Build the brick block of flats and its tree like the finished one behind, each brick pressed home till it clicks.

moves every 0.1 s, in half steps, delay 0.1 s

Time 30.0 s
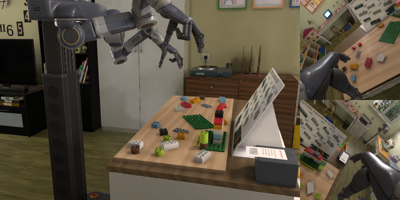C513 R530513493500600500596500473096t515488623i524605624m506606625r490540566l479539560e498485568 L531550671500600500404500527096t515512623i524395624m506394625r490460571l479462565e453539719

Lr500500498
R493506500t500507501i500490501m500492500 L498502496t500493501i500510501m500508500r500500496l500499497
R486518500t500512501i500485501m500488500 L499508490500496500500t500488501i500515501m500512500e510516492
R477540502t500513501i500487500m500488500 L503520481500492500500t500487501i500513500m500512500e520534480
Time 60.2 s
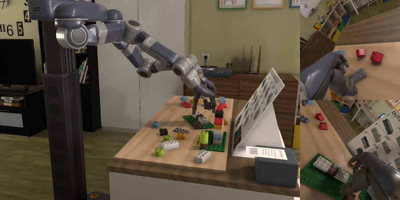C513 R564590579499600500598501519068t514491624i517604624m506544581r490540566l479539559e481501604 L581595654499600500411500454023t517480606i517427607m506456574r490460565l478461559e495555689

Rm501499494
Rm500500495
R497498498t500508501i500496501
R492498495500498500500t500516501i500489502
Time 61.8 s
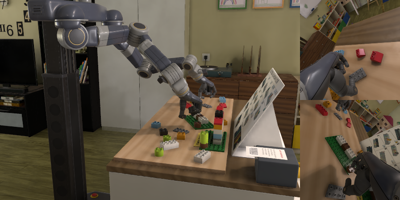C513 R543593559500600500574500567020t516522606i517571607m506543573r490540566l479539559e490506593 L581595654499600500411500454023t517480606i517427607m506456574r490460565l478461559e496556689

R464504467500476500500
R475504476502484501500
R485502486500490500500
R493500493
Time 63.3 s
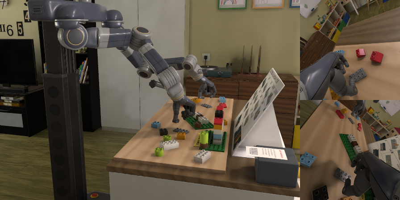C513 R536596553500600500562500578023t517520606i517573608m506543574r490540566l478539560e492510588 L581595654499600500411500454023t517480606i517427607m506456574r490460565l478461559e496556689

R497542498e505522484
R497542498t500504500i500496500e504524486
R497538498t500505500i500495500
R498528499i500495500
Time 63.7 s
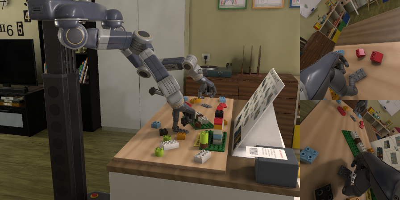C513 R536605552500600501562499578018t517523606i517570608m506543574r490540566l478539560e493515586 L581595654499600500411499454023t517480606i517427607m506456574r490460565l478461559e495556689

R498514499t500503500i501495500
Rt500500501i500501500
Rt500499500i500498500m500500499r500500499l500500499
Rm500500497r500500497l501500498
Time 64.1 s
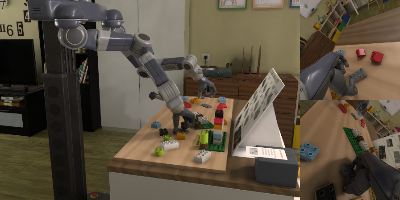C513 R536607552500600501562499578016t517525606i517568607m506543574r490540566l478539560e493516585 L581595654500600500411500454023t517480606i517427607m506456574r490460565l478461559e495556689

Rt500501500i500497500l501500497
Rt500502500m500500497r500500497
Rm500500497l500501498
Rr500501498
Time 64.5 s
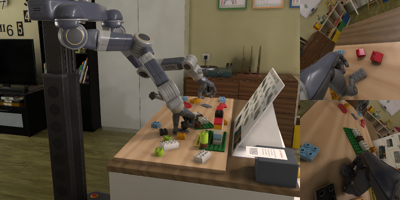C513 R536607552500600501562499578016t517525606i517567607m506544570r490540562l479539556e493516585 L581595654499600500411500454023t517480606i517427607m506456574r490460565l478461559e495556689

Rl500501499
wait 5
R497494498
R497486498
R497482501500502500500
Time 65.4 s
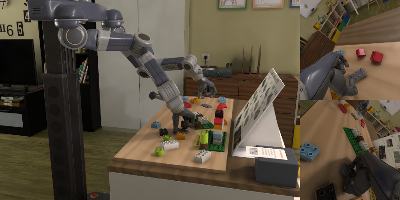C513 R536605552500600501562499578015t517525607i517568608m506543568r490541561l479540555e493515586 L581595654499600500411499454023t517480606i517427607m506456574r490460565l478461559e496556689

R502478508500504500500t500502499i500496499
R511468526500512500500e492468523
R524462547500520500500
R534464565500528500500i501496499
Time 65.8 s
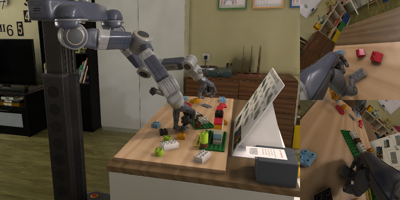C513 R538600556500600501568499574015t517525607i517567608m506543568r490541561l479540555e490509591 L581595654499600500411500454023t517480606i517427607m506456574r490460565l478461559e495556689

R541470579500536500500e464462555
R544480586500538500500e458468556
R544486586500538500500e459478548
R544490583499538497500e462478540
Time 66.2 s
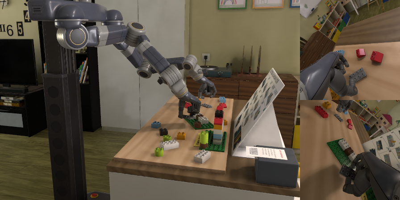C513 R548595574500600501584500554015t517525607i518567609m506543568r490541561l479540555e482502603 L581594654499600500411500454023t517480606i517427607m506456574r490460565l478461559e495555689

R544492583499538497500
R542494578500536500500
R536496569500532500500e472514525
R524500547501522498500e478524519
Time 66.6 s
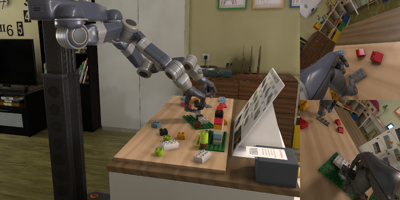C513 R558594592500600500596500529015t517525607i518567609m506543568r490541561l479540555e475501610 L581595654499600500411499454023t517480606i517427607m506456574r490460565l478461559e495556689

R512502525501514498500e490516508
R505500508e501502498
hold
hold
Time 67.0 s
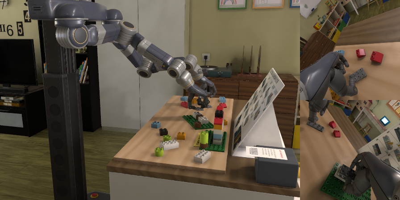C513 R561594597500600501598500520015t517525607i518567609m506543568r490541561l479540555e474503611 L581595654499600500411499454023t517480606i517427607m506456574r490460565l478461559e496556689

hold
hold
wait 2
R495498497
hold
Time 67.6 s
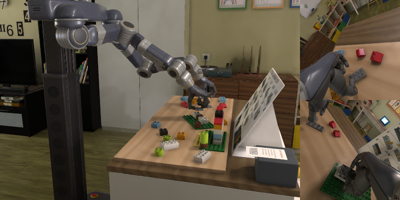C513 R560594597500600501598500520015t517525607i518567609m506543568r490541561l479540555e474502611 L581595654499600500411500454023t517480606i517427607m506456574r490460565l478461559e495556689

hold
hold
R498498499503500499500
R498496499510500499500
R498494496516498498500
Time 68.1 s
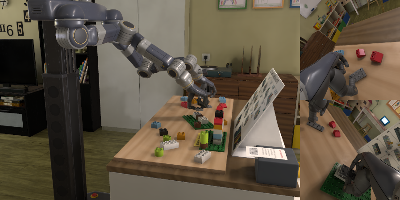C513 R560594597500600504598499520015t517525607i518567609m506543568r490541561l479540555e474502610 L581595654499600500411500454023t517480606i517427607m506456574r490460565l478461559e496556689

R498496496519498496500
R499500497517500496500
R499502497510500499500
hold
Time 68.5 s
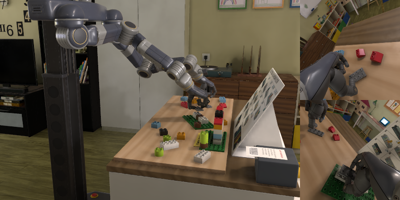C513 R561594597502599515598495521015t517525607i518567609m506543568r490541561l479540555e476503608 L581595654499600500411500454023t517480606i517427607m506456574r490460565l478461559e496556689

hold
hold
hold
R497508498
R497518498
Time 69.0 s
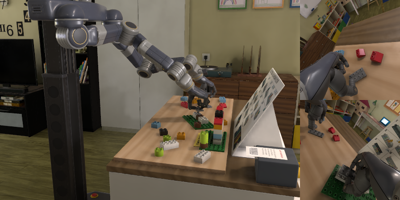C513 R561595597502599515598495521015t517525607i518567609m506543568r490541561l479540555e477503608 L581595654499600500411500454023t517480606i517427607m506456574r490460565l478461559e495556689

R497520498
R498514499
R498510499
R497508498
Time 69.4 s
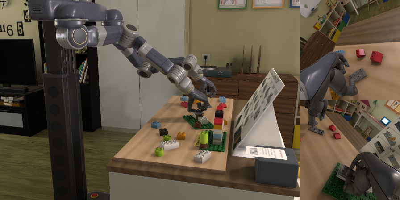C513 R561598597502599515598495521015t517525607i518567609m506543568r490541561l479540555e477506608 L581595654499600500411499454023t517480606i517427607m506456574r490460565l478461559e495556689

Re506498494
hold
hold
hold
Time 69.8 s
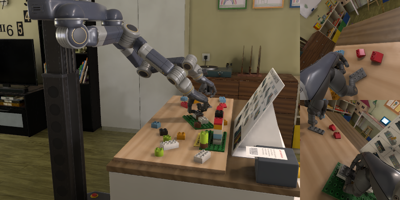C513 R561599597502599515598495521015t517525606i518567608m506543568r490541561l479540555e478506607 L581595654499600500411500454023t517480606i517427607m506456574r490460565l478461559e495555689

R497500498i500497499 L497516498
R497498498t500501500i500499500 L495534497501500498500
Rt500499500i500501500 L497542498
R497496498t500497500i500502500 L498540499t500496500i500504500
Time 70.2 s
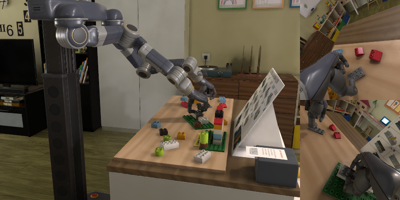C513 R561598597502599515598495521015t517525607i517568609m506543568r490541561l479540555e477506607 L581600654500600500411500454023t517480606i517427607m506456574r490460565l478461559e494558688

R497488498t500496500i500504500 L497534498t500495500i500505500
R497480498t499496500i499505500m500500501r500500501l500500501 L497526498i501505500
R493470488i499504499m500500503r500500502l500500502 L497514501i501505500
R488464475500504500500m500500504 Lt500502500i500501500
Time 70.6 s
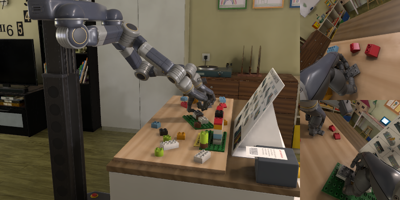C513 R560596597502599515598495521022t517521607i517572609m506543569r490541562l479540556e477503608 L581606654500600500411501454017t517476606i517432607m506456574r490460565l478461559e492559687

R473474449499508502500i500500499m500500504r500500502l500500502e496476502 Lt500500499i500501500m500500498r500500499l500500499
R462486423496512502500r500500502e501486498 L497504498m500500497r500500497l501500498
R455494408496514502500e506496494 Lt500498500i500502500m500500497l501500497
R452498402498516503500m500500501r500500502l500499501e512498489 Lm500500497r500500497
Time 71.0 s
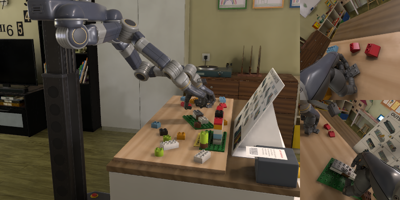C513 R554591584502599513599496514023t516520606i517573607m506543574r490541565l478540558e476500608 L581607654501600500411501454017t517476605i517433607m506456572r490460564l479461558e492559687

R449502398498518503500e517502485 Lr500499498l500499498
R451502399496516502500e517508485 Lm500500498
R451500399496516502500e519514481
R451500399496516502500e525514476 Le503498502
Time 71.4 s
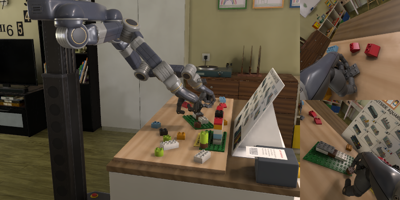C513 R544591562502599511600498502023t516520606i517573607m506543574r491541566l478539559e480502605 L581606654501600500411501454016t517475606i517432607m506456569r490459561l479460555e492560687

R451500399496516502500e529514471
R451502399495516504500e532514466
R449502398496518502500e532518461
R451500399494518501500e533520452 L496502499
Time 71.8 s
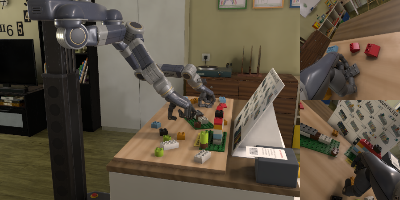C513 R533591540501600508599500489023t516520606i517573607m506543574r491541566l478539559e486505598 L581606654501600500411501454016t517475606i517433607m506456569r490459561l479460555e492559687

R451500399494516501500e534524448 L496494499
R450500401496516502500e534522444 L497488498
R450500401496516502500e533522438 L498482496
R451500399494516501500e530524431 L497478491
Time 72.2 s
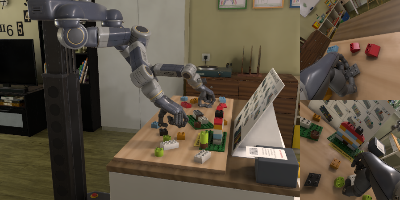C513 R523591518501600504597500476023t516520606i517573607m506543574r491541566l478539559e494510585 L581605654500600500411500454016t517475606i517433607m506456569r490459561l479460555e493559687

R452502402494516501500e526524434 L491476470500502500500
R455500411496514499500e522520433 L486474448500506500500
R466500435497510501500 L483476424500508500500
R478500460497506501500 L477480407500510500500
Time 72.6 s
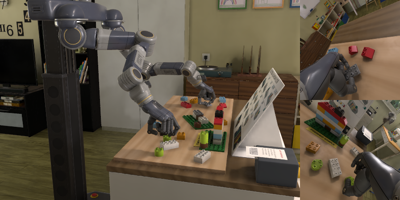C513 R513591497501600501594500466023t516520606i517573607m506543574r491541566l478539559e498514572 L579600646500600500410500457016t517475606i517433607m506456569r490459561l479460555e496558685

R490500482 L476484398500510500500e532496461
R496498495500502500500 L476484398500510500500e536492459
L476484398500512500500e537490455
L476486398500512500500e535488449
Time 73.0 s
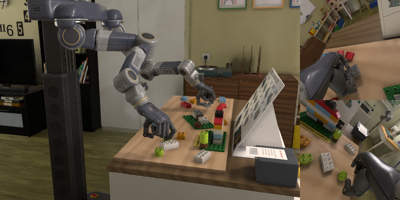C513 R511592494500600500593500463023t516520606i517573607m506543574r491541566l478539559e499515570 L573597621500600500406500465016t517475606i517433607m506456569r490459561l479460555e503557675

L476486398500510500500e534486444
L476486398498510499500e532486440
L474488400498512499500e530484436
L476490401500512500500t500498499e526482434
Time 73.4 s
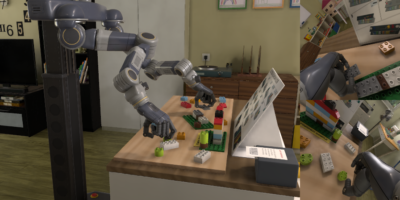C513 R511592494500600500593500463023t516520606i517573607m506543574r491541566l478539559e499515570 L569594601500600500404501472016t517475606i517433607m506456569r490459561l479460555e510554663

L476494408500510500500e522482433
L480498420498508499500
L486500445498506499500
L491502473
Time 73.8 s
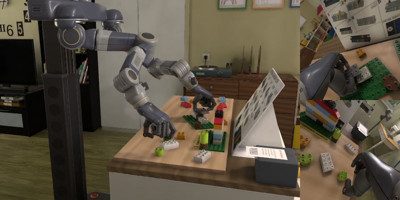C513 R511592494500600500593500463023t516520606i517573607m506543574r491541566l478539559e499515570 L565594582501600500402501479016t517475606i517432608m506456569r490459561l479460555e513551650

L497502491
hold
hold
hold
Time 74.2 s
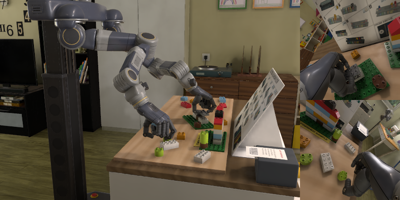C513 R511592494500600500593500463023t516520606i517573607m506543574r491541566l478539559e499515570 L564594580501600500402501480016t517475606i517432608m506456569r490459561l479460555e513551649

hold
hold
R499500502 L498500503
R501500503
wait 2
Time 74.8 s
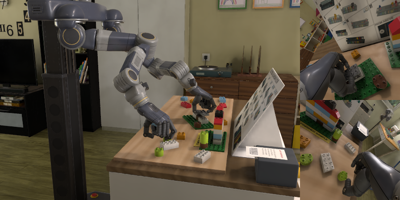C513 R512592494500600500593500463023t516520607i517573607m506543574r491541566l478539559e499515570 L564594580501600500402501480016t517475606i517432608m506456569r490459561l479460555e513551650

hold
Rt500500501i500501502m500500501
Rt501496508i500508510m499501511
Rt503485516i501520517m498515535
Rt501474515i503527513m499537546
Rt497473507i507521505m501557535
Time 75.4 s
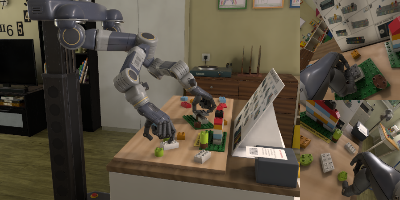C513 R512592494500600500593500463057t519505623i517596625m504558611r491541566l478539559e499515570 L564594580501600500402501480016t517475606i517432608m506456569r490459561l479460555e513551650

Rt498485501m502545515
Rt498493498i504503499m502527501
hold
Rt499499500
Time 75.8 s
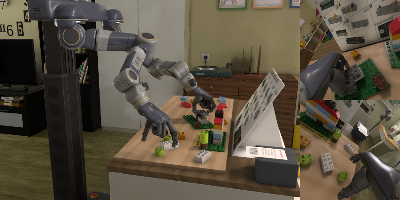C513 R512592494500600500593500463096t515489623i524605624m507606625r491541566l478539559e499515570 L564594580501600500402501480016t517475606i517432608m506456569r490459561l479460555e513551649

Rt500499500m500501500
hold
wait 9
Rt500505501i500497501m500498500 L498508503495500504500
Rt500515502i500485502m500490500 L497516505491500506500
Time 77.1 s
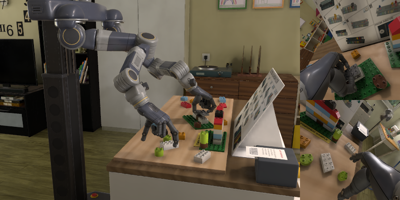C513 R512592494500600500593500463096t515488623i524606624m507607625r491541566l478539559e499515570 L564594580500600499402500480016t517475606i517432608m506456569r490459561l479460555e513551650

Rt500516501i500484501m500488500 L497516505
Rt499513500i500488500m500488500 L497512505
Rt499510500i500490500m500488500 L498512503
Rt500513500i500488500m500488500 L499510502
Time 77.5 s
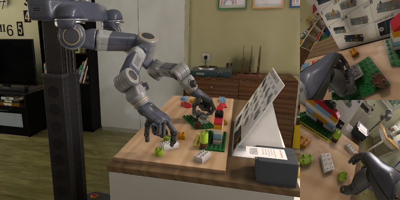C513 R512592494500600500593500463070t515506624i524588625m507592625r491541566l478539559e499515570 L564598581498600496402497480016t517475606i517432608m506456569r490459561l479460555e511553651

Rt500508500i500489500m500488500
Ri500495500m500490500
Rt500503500i500497500m500495500
Rt500498500i500499500m500499500
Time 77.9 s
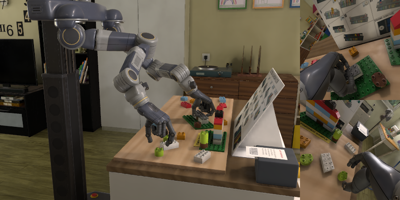C513 R512592494500600500593500463047t515515625i524577626m507578625r491541566l478539559e499515570 L564599581498600496402497480016t517475606i517432608m506456569r490459561l479460555e511553651

Rt500503500i500497500m500498500r500500499
Rt500501500i500499500m500499500r500499500 L499500502t500499500i500501500
Rt500505499i500498499m500497499r500500498l501500499 L499498502t500501500i500499500
Rt500501500i500501500m500499500r499500500l501500501 Lt500503500i500498500
L499496502t500504501i500496500
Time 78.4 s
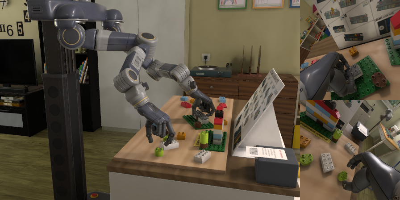C513 R512592494500600500593500463041t515519624i524574625m507575625r490540565l479539559e499515570 L564599581498600496402497480017t517476606i517431608m506456569r490459561l479460555e511553651

Rm500501500r500500501l500500501 L497488501t499503500
L497478501m500500503r500500502l500500502
L496464502501500498500t500501500m500500504r500501503l500501503
L495454504504500498500m500500504r500501503e516480498
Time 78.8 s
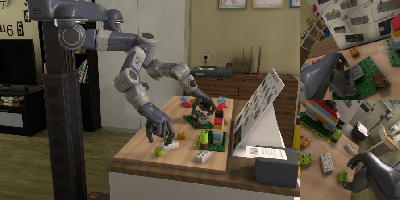C513 R512592494500600500593500463043t515518625i524575625m507576625r490540566l479539560e499515570 L564594581498600496402498480022t516479606i517428608m506457571r490459563l479460557e512552651

L494458506506500499500m500500503l500501502
L494472506507500497500r500500502
L494486501
L497494501
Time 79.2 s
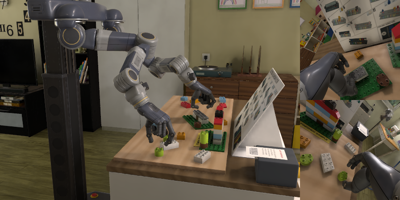C513 R512592494500600500593500463043t515518625i524575625m507576625r490540566l479539560e499515570 L563588582500600500402500480022t517479606i517428608m506457574r491460566l478461559e514550651

hold
hold
Li499499500
Lt513493503i499493503m500500506r500500501
Lt537475501i500468508m499490532r499500517l501502505
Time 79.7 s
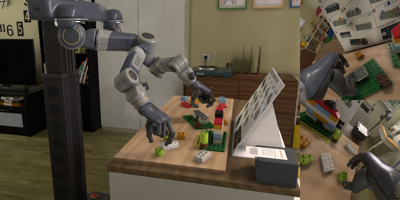C513 R512592494500600500593500463043t515518625i524575625m507576625r490540566l479539560e499515570 L563588582500600500402500480021t525475609i516422610m506457579r490460567l478461559e514549651

Lt547456490i502445499m497447550r496473548l497493529
Lt535443475i506447488m498403527r493421545l487457544
Lt506442467i509465482m500405491r493403513l477425523
Lt488460475i508487491r496428482l485430497
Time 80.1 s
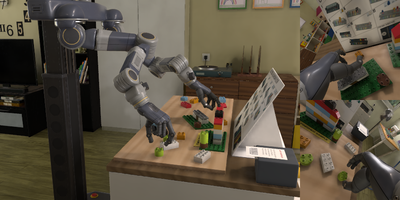C513 R512592494500600500593500463043t515518625i524575625m507576625r490540566l479539560e499515570 L563588582500600500402500480037t572416585i522363603m503365617r483387619l463420605e514549651

Lt487482489i505496496m501489492r500479489l494467488
Lt494498501i499508509m500509507r501497498l499492494
Lt497513509i491537525m499547521r501520511l500505503
Lt490527513i490570527m500588500r504569509l507535512
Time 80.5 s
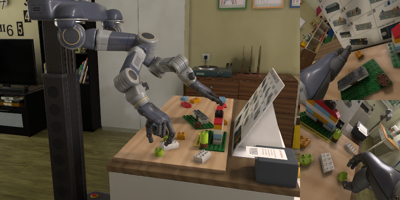C513 R512592494500600500593500463043t515518625i524575625m507576625r490540566l479539560e499515570 L563588582500600500402500480017t557402580i522372612m504369619r483368609l458386593e514549651

Lt479539508i495577514m502586466r506591475l516568495
Lt468544496i500550501m503551453r505567450l517565465
Lt476529494r503525456l504536458
Lt486516495i500505499l505507474
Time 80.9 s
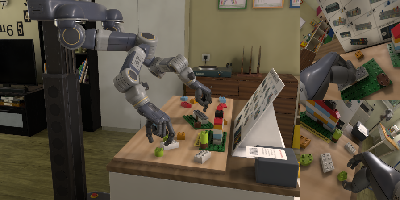C513 R512592494500600500593500463043t515518625i524575625m507576625r490540566l479539560e499515570 L563588582500600500402500480000t525452583i517446626m506456579r490460569l476462564e514549651

Lt494505498i500503499m500501494r500500494l503499492
Li500503499l501499497
L499508502t499502499i501504499l501500499
L499518502
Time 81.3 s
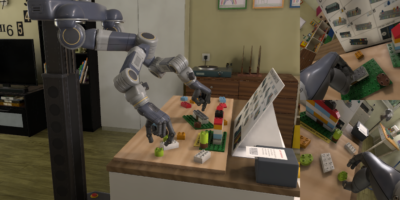C513 R512592494500600500593500463043t515518625i524575625m507576625r490540566l479539560e499515570 L563589582500600500402500479000t521456581i517452625m506457575r490460566l478461560e514550651

L498522499i500501500
L498520499
L497518501
L499518502
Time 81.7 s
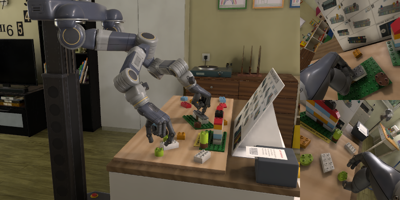C513 R512592494500600500593500463043t515518625i524575625m507576625r490540566l479539560e499515570 L563593582500600500402500480000t521456581i517453624m506457575r490460566l478461560e513551651

L497520501
L496528499
L496534499
L493538500
